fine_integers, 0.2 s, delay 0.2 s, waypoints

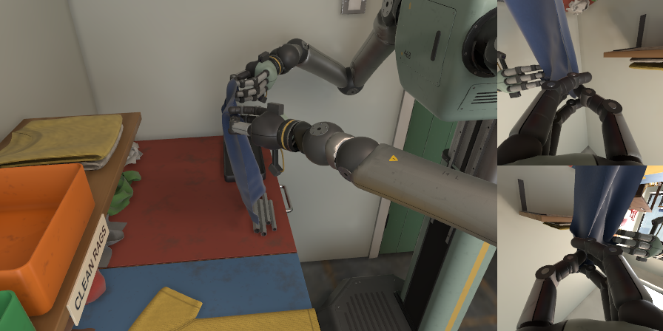R 551 -100 1163, 68 72 -12, -73 66 -18, 0, tips 0 0 141, 23 -4 142, 0 11 148, -23 -3 143. L 559 76 1163, 64 -76 -13, 77 62 17, 0, tips 0 -1 143, 23 7 142, 0 -13 149, -23 6 143. Base. Camera 577 799 1511, -5 -84 -54, -100 8 -3
55053,-9976,116264,-8217,15059,4728,0,0,46,14088,2303,-375,14239,0,1144,14822,-2303,-331,14315,55931,7646,116252,8633,15023,-5209,0,0,-122,14283,2303,746,14244,0,-1252,14949,-2303,623,14289,0,0,0

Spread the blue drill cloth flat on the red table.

55103,-9909,116245,-8257,14988,4708,89,0,780,13681,2303,-386,14228,0,-345,14221,-2303,-404,14219,55961,7542,116208,8581,15081,-5287,0,0,-1263,13584,2303,730,14207,0,497,14210,-2303,620,14241,16,-2,0
